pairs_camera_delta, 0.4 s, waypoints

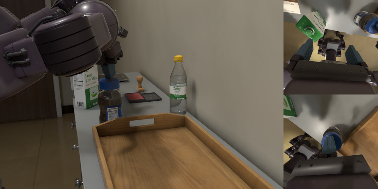R -101 -69 956, 16 81 56, 90 10 -42, 0. L -206 -205 1086, 2 96 27, 25 26 -93, 94. Camera 380, -2 -96 -27

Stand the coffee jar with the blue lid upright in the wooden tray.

R: position x=+0 y=+0 z=+0 rotation rx=-0.1 ry=-0.1 rz=+0.0 grip=+38
